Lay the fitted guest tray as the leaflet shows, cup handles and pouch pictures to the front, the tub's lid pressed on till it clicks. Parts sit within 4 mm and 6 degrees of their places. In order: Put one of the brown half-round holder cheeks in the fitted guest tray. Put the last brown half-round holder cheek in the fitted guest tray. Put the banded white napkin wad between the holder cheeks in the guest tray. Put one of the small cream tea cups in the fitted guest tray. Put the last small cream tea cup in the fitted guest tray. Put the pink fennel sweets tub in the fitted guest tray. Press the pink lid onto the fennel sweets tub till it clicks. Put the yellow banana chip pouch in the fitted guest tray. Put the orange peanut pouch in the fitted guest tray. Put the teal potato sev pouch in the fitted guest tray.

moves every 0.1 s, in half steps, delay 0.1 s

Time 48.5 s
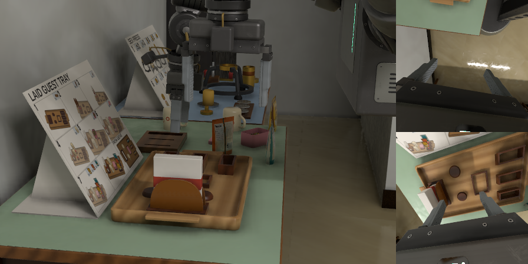C516 R490603598494600501519500598080e507507651 L510567501500600500597500475110e534483446

R499512615502504506500e528500594
R499512615502506506500e534500594
R499510615502506506500e540500592
R501512614502504506500
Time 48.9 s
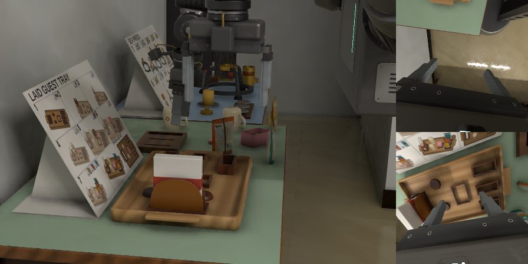C516 R489606622489599502522500598080e513508672 L511567501500600500597500475110e534483446

R499510615503504507500
R500512617503506507500
R499512615502506506500
R500512617502506506500
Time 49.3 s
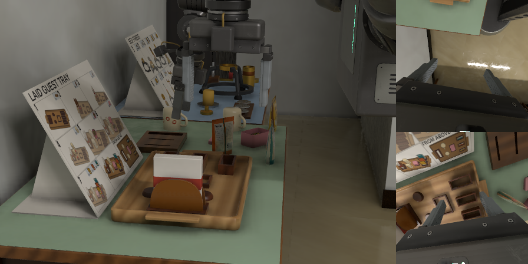C516 R489608646485599504525500597080e523510691 L511567501500600500597500475110e534483446

R498510616503504507500
R499510615503504507500e573530578
R499512615502506506500
R500512617502506506500
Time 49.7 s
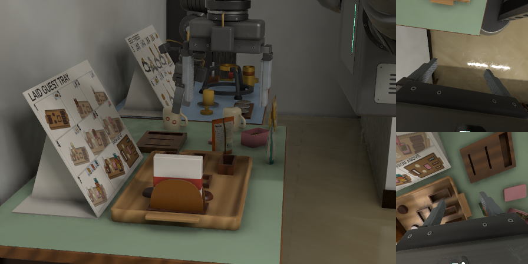C516 R489610670481598506528500596080e536515708 L511567501500600500597500475110e534483446

R499512615503506507500
R499512615503506507500e569530547
R499512615503504507500e567534542
R500510617503504507500e562528535
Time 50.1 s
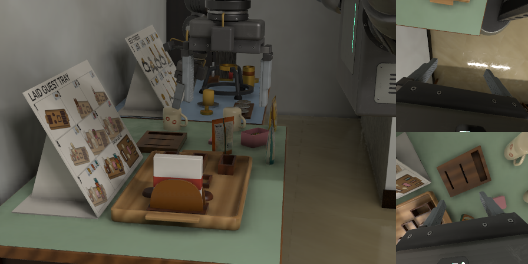C516 R489613694477597508532500595080e551521720 L511567501500600500597500475110e534483446

R500510617503506507500e552520526
R500510617503506507500e545514520
R499512615502506506500
R499510613503506507500
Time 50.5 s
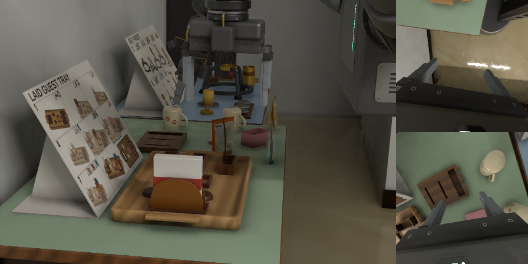C516 R488616718473596510536500593080e562526726 L511567501500600500597500475110e534483446

R499512608503504507500
R497520588504504505500
R491526558
R492522527
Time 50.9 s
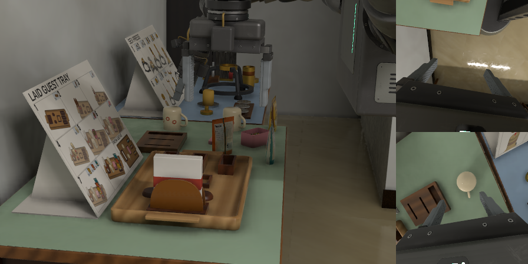C516 R488618740469594513539500592080e566529727 L511567501500600500597500475110e534483446

R496510510501500502500
hold
hold
hold
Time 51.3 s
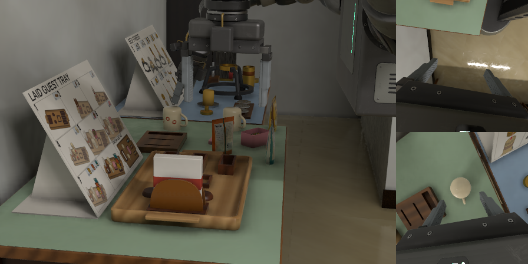C516 R487621744468594513539500592080e565531727 L510567501500600500597500475110e534483446

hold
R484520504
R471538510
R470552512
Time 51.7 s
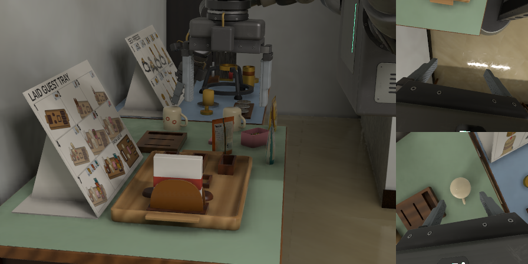C516 R486622744468594513539500592080e563531727 L511567501500600500597500475110e534483446

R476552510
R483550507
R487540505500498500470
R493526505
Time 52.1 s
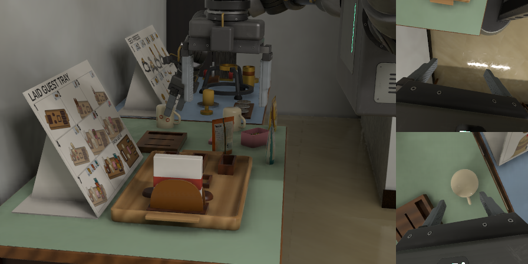C516 R481633746469594513539500592080e555537723 L510567501500600500597500475110e534483446

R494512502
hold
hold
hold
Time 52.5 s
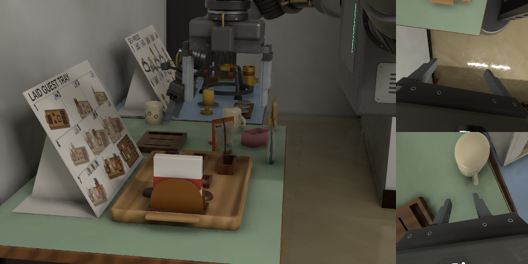C516 R479637747469594513538500592050e552540721 L511567501500600500597500475110e534483446

hold
hold
R507478508501506502530
R516456517502510504500
R526434526502512504500
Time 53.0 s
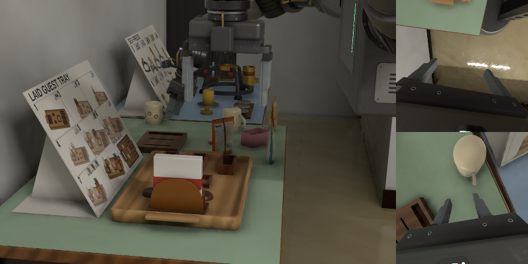C516 R480634748468594514541500591053e554539722 L510567501500600500597500475110e534483446

R527424530502514504500
R524432527502514504500
R517450521502510504500
R509472511
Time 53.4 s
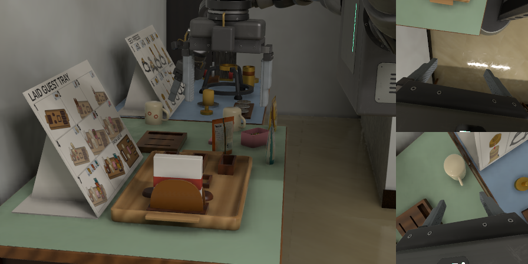C516 R486620754467593518549500587080e563532726 L511567501500600500597500475110e534483446

hold
hold
hold
B500500505
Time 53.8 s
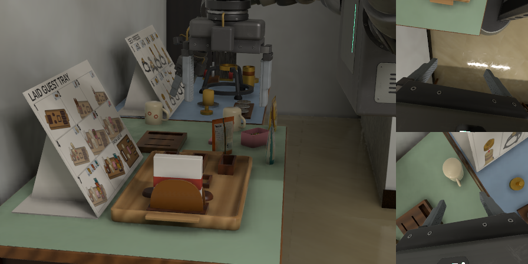C516 R486618755466592519550501587080e565531727 L511567501500600500597500475110e534483446

B500500519
R499500498 B500500538
R496498495 L500500496 B500500551
L501502493 B500500553
